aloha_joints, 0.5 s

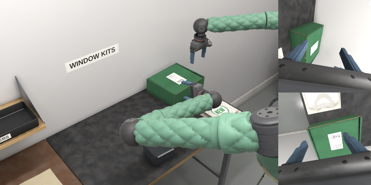R joints 90 48 -97 94 90 -83 42, 845 -292 283, -1 0 -100, -7 100 0, 95. L joints 65 25 -98 116 -13 -90 6, 730 -74 213, 96 -5 -27, 27 -1 96, 85. Torso joints 812. Base. Camera -202 983 1223, 63 -50 -59, -63 -78 -2
[1.138, 0.430, -1.714, 2.029, -0.229, -1.572, 0.110, 0.78, 1.576, 0.834, -1.692, 1.632, 1.564, -1.454, 0.729, 0.87, 0.812, 0.000, 0.000, 0.000]

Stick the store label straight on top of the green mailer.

done
